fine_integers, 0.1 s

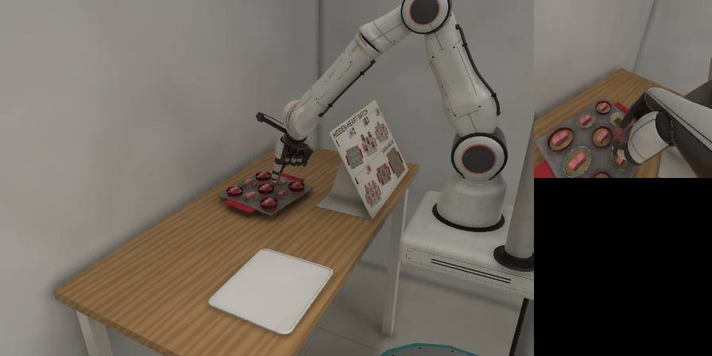R 652 -51 976, 36 8 -93, 20 -98 -1, 16, tips 21 40 177, 21 93 178, 10 62 97, -14 58 86, -31 57 78. Base. Camera -13 1084 1558, 48 -77 -42, -86 -51 -4
65201,-5143,97588,-30258,-3053,-5716,1632,2149,3988,17661,2146,9271,17802,950,6229,9746,-1418,5756,8646,-3072,5683,7807,0,0,0

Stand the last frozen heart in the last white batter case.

66785,-8746,97088,-30395,-213,-7846,133,2173,4363,17619,2168,8944,17769,936,6196,9794,-1438,5747,8702,-2975,5687,7836,-2,2,-1
